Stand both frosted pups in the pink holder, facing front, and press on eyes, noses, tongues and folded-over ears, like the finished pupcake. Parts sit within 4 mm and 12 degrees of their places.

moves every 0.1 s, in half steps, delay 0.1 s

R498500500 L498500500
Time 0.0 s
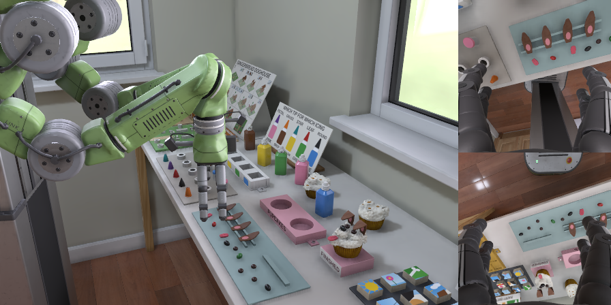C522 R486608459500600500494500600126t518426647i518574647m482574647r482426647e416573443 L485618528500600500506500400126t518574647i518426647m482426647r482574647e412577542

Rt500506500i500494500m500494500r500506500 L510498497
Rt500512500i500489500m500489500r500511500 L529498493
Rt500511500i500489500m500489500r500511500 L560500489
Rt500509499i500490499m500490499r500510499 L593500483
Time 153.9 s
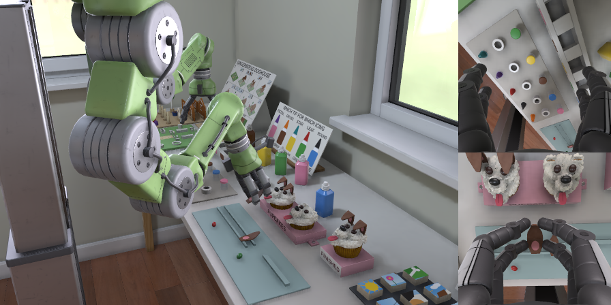C522 R516630510540591515535500406009t519488645i518512645m482518646r482483646e464590430 L474617625500600500599500484126t518574647i518426647m482426647r482574647e443570555

R536484498515500458500
R536494500515500458500
R536500500515500458500
R536502500515500458500
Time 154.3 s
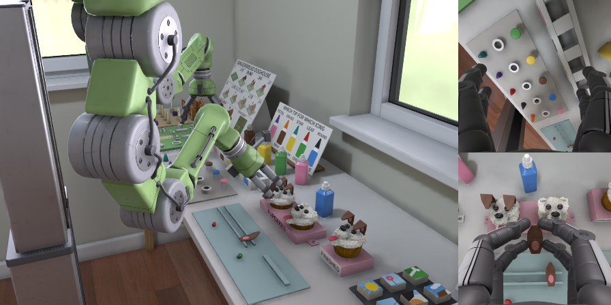C522 R525628510565572524534500406009t519488645i518512645m482518646r482483646e461594423 L474617625500600500599500484126t518574647i518426647m482426647r482574647e443570555

R536502500515498458500
R536502500517498458500
R536504498517500458500
R538504499515500458500
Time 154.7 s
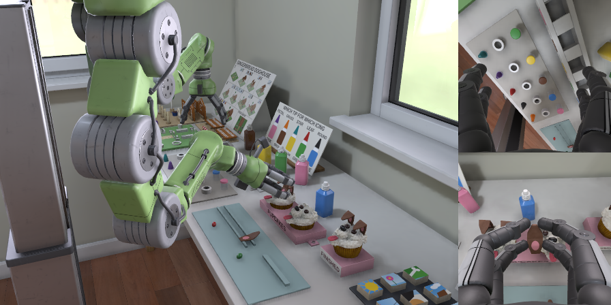C522 R534627511583545531535500406009t519488645i518512645m482518646r482483646e459597418 L474617625500600500599500484126t518574647i518426647m482426647r482574647e443570555

R538506501515500458500
R534506500515500462500
R528506499512500467500
R520504498509500477500
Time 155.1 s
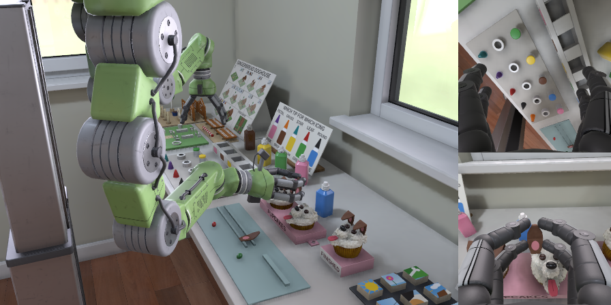C522 R542628512592517534535500406009t519488645i518512645m482518646r482483646e460601419 L474617625500600500599500484126t518574647i518426647m482426647r482574647e443570555

R510502497506500487500
R504500499505500495500
R500500498502500498500
hold
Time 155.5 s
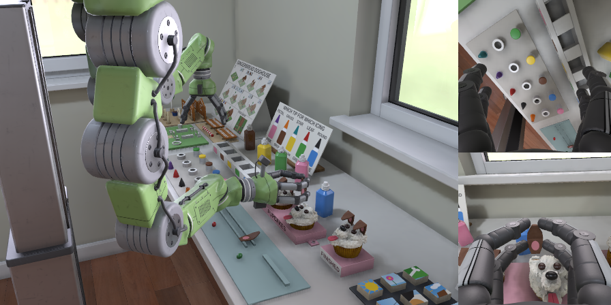C522 R543628512593511535535500406009t519488645i518512645m482518646r482483646e460602420 L474617625500600500599500484126t518574647i518426647m482426647r482574647e443570555

hold
R502502498
R506508499
R508514499
R506518499
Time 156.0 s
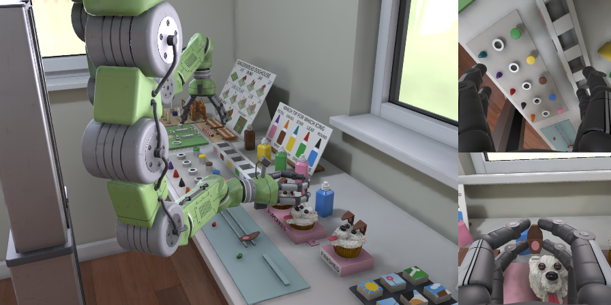C522 R544630512593511535535500406009t519488645i518512645m482518646r482483646e460602421 L474617625500600500599500484126t518574647i518426647m482426647r482574647e443570555

R502522498
R500520498
R498516498
R496510498
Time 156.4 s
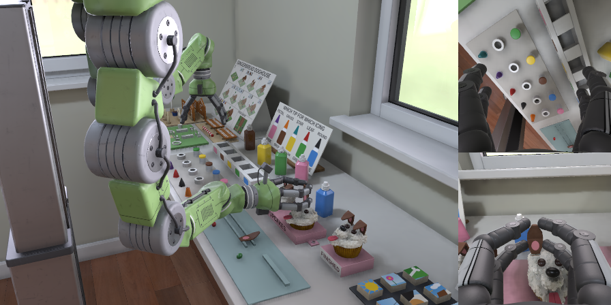C522 R545634513593511535535500406009t519488645i518512645m482518646r482483646e461602422 L474617625500600500599500484126t518574647i518426647m482426647r482574647e443570555

hold
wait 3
R498498498
Rt500498501i500503501m500496499r500504499
Rt500493502i500507502m500501500r500498500
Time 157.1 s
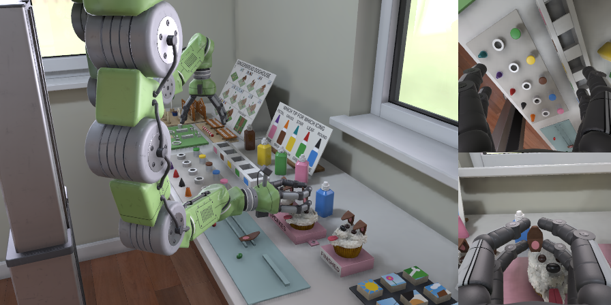C522 R545635513593511535535500406009t519487645i518512645m482518646r482483646e461603422 L474617625500600500599500484126t518574647i518426647m482426647r482574647e443570555

Rt500490501i500510501m500504500r500495500
Rt500492501i500508501m500504500r500494500
Rm500504500
Rm500502500r500498500
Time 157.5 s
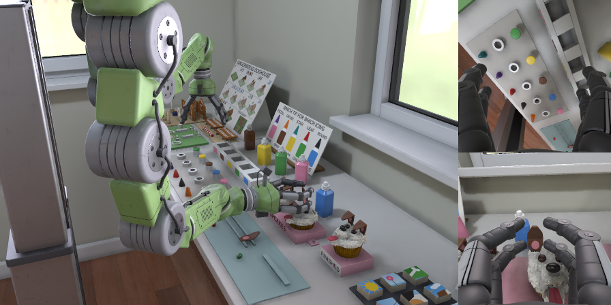C522 R545635513593511535535500406028t519478647i518521646m482522647r482478646e461603422 L474617625500600500599500484126t518574647i518426647m482426647r482574647e443570555

R493492495
R487486492
R477480489
R471474486
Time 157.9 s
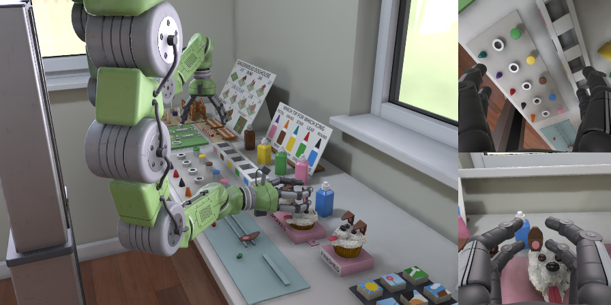C522 R543633512593511535535500406030t519477647i518522646m482523647r482477646e460602420 L474617625500600500599500484126t518574647i518426647m482426647r482574647e443570555

R471472488498500504500
R475474487497500510500
R477478487494500519500
R476484485488500529500
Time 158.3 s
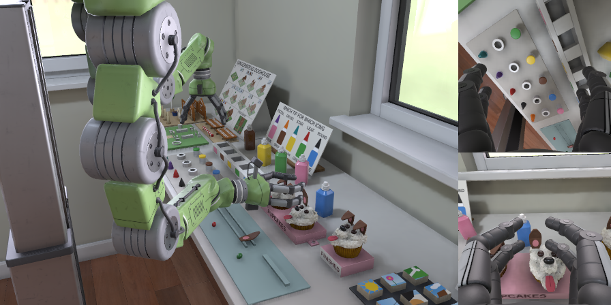C522 R537628509592517535535500406030t519477647i518522646m482523647r482477646e459600414 L474617625500600500599500484126t518574647i518426647m482426647r482574647e443570555

R472488484485500538500
R470492482484500544500
R470494482482500546500
R468496484482500546500
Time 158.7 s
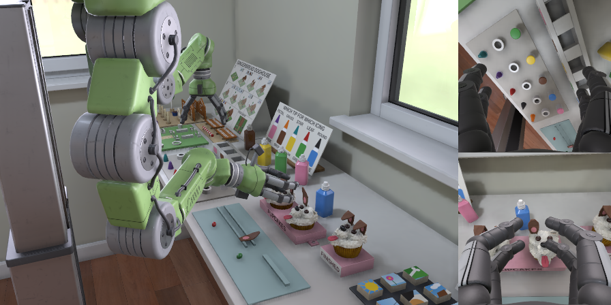C522 R531627506583546531535500406030t519477647i518522646m482523647r482477646e458596412 L474617625500600500599500484126t518574647i518426647m482426647r482574647e444570555

R468496484482500546500
R470500482482500546500
R470508482482502546500
R470518482482502546500
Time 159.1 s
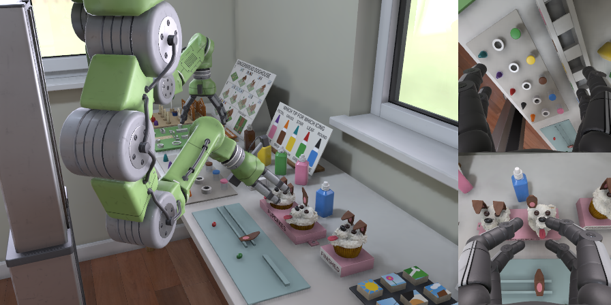C522 R524628503562575524535500407030t519477647i518522646m482523647r482477646e459592417 L474617625500600500599500484126t518574647i518426647m482426647r482574647e444570556

R470526482482500546500
R472532482482500546500
R472536482482500546500
R472538482482500546500
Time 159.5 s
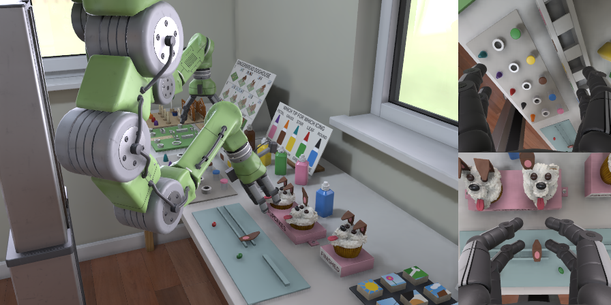C522 R516634499533594512535500406030t519477647i518522646m482523647r482477646e462590425 L474617625500600500599500484126t518574647i518426647m482426647r482574647e443570555

R474540485485500542500
R479538487488500535500
R485536490491500523500
R491530493494500513500
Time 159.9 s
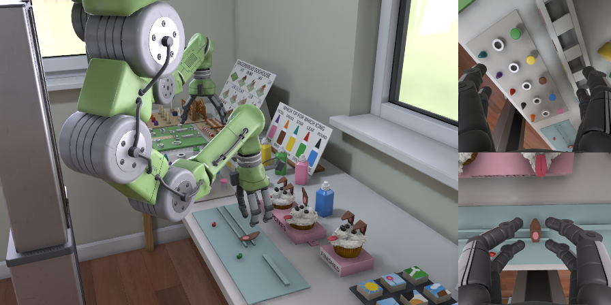C522 R510643496504600502536500407030t519477647i518522646m482523647r482477646e466589431 L474617625500600500599500484126t518574647i518426647m482426647r482574647e443570555

R495522495
R496512498500500502500
hold
hold
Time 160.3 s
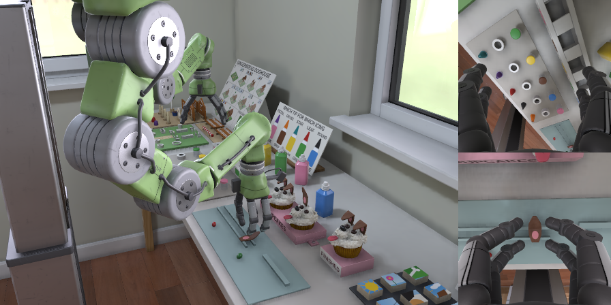C522 R509648496500600500536500407030t519477647i518522646m482523647r482477646e467590432 L474617625500600500599500484126t518574647i518426647m482426647r482574647e443570555

hold
R500506496
R500514496
R500522498500502500500
R500528498
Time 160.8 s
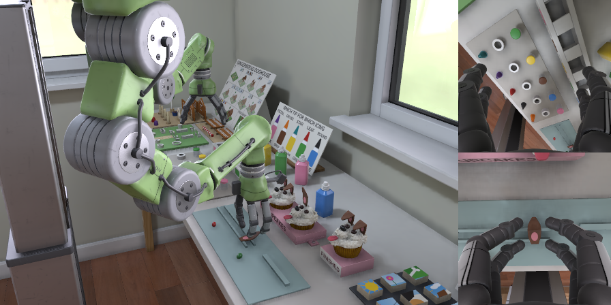C522 R510650496500600500535500406030t519477647i518522646m482523647r482477646e467590431 L474617625500600500599500484126t518574647i518426647m482426647r482574647e443570555

R500526498
R500518498t500503500i500498500m500497500r500502500
R499510496t500505500i500495500m500495500r500504500
R499504496t500505500m500495500r500504500
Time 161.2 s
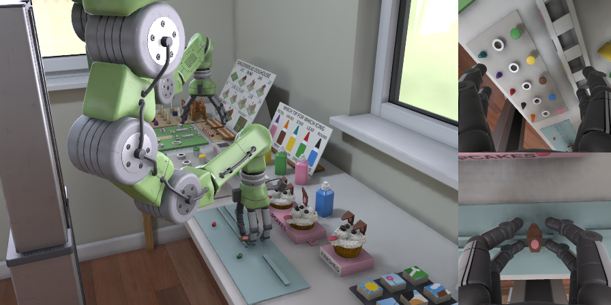C522 R510655496500600500535500406027t519479647i518522646m482522647r482478646e467592432 L474617625500600500599500484126t518574647i518426647m482426647r482574647e443570555

Rt500505500i500495500m500495500r500504500
Ri500496500m500496500r500504500
Rt500501500i500499500m500499500r500501500
Rt500503498i500496498m500494498r500505498
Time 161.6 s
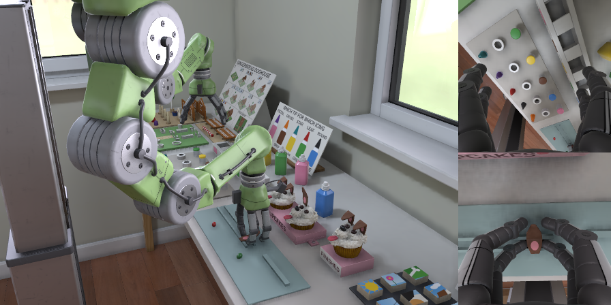C522 R510655496500600500535500406016t519484647i518516646m482518647r482481647e467592431 L474617625500600500599500484126t518574647i518426647m482426647r482574647e443570555

Rt500504498i500495498m500493498r500506498
Rt500504499i500494499m500492498r500507498
Ri500497499r500507498
hold
hold
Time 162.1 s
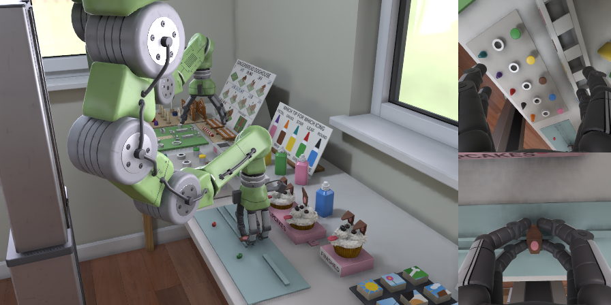C522 R510655496500600500535500406006t519489645i518510645m482517647r482482646e467592431 L474617625500600500599500484126t518574647i518426647m482426647r482574647e443570555

R498494498
R500484498
R502468498502500496500
R506456499503500490500
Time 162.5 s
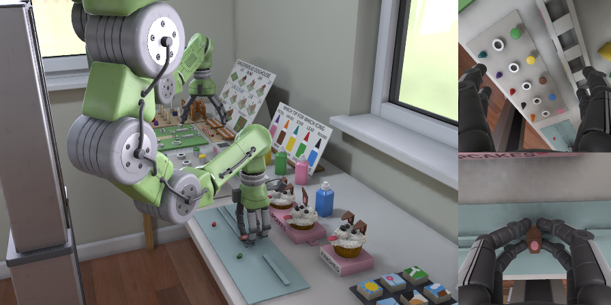C522 R510653496500600500535500406006t519489645i518510644m482517647r482482646e466591431 L474617625500600500599500484126t518574647i518426647m482426647r482574647e443570555

R514444500506500481500
R522438501511500473500
R530436502515500464500
R536440502515500458500
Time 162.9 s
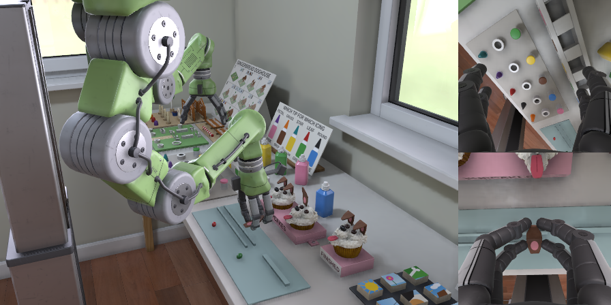C522 R514641496516598507535501406006t519489645i518510644m482517647r482482646e463590426 L474617625500600500599500484126t518574647i518426647m482426647r482574647e443570555

R540444503516500454500
R540454501516500454500
R540470503518500452500
R540484503518500452500
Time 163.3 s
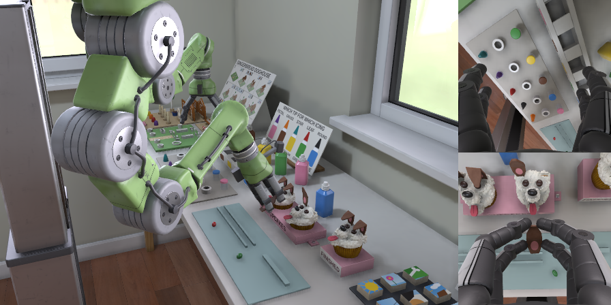C522 R524629498548586518535500406006t519489645i518510644m482517647r482482646e459592418 L474617625500600500599500484126t518574647i518426647m482426647r482574647e444570555

R538494501518500452500
R540500503518500452500
R540504503518500452500
R542506503518500452500
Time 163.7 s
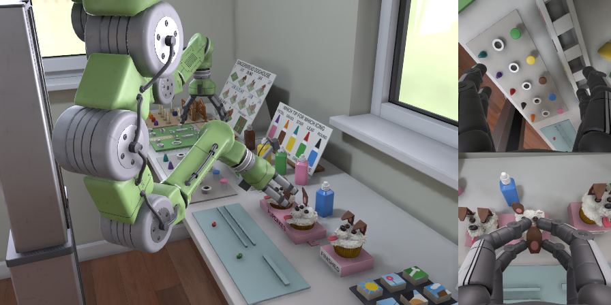C522 R534627499574561527534500406006t519489645i518510644m482517647r482482646e456595411 L474617625500600500599500484126t518574647i518426647m482426647r482574647e444570555

R542506503518500452500
R542506503518500454500
R536508502515500458500
R532508502515500464500
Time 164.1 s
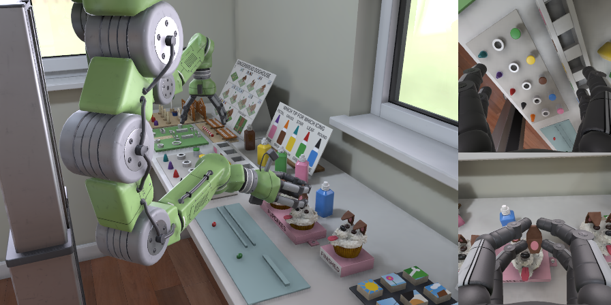C522 R543627500590529533534500406006t519489645i518510644m482517647r482482646e455600410 L474617625500600500599500484126t518574647i518426647m482426647r482574647e444570555

R522506501509500473500
R512504499506500483500
R504502499
hold
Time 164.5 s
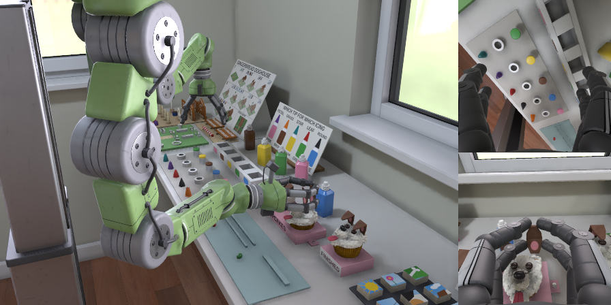C522 R548628501593510534535500406006t519489645i518510644m482517647r482482646e456602413 L474617625500600500599500484126t518574647i518426647m482426647r482574647e443570555

hold
hold
R502502498
R504506499
R504514499
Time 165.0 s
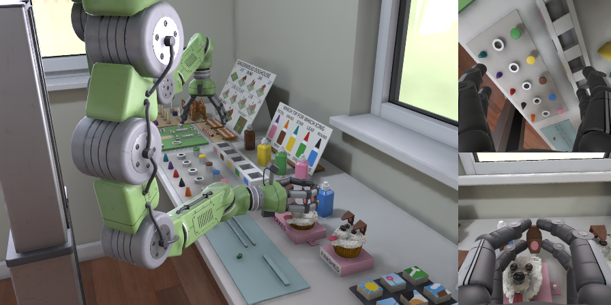C522 R548629501593510534534500406006t519489645i518510644m482517647r482482646e456602413 L474617625500600500599500484126t518574647i518426647m482426647r482574647e443570555

R504518499
R502522498
R498522498
R498516498
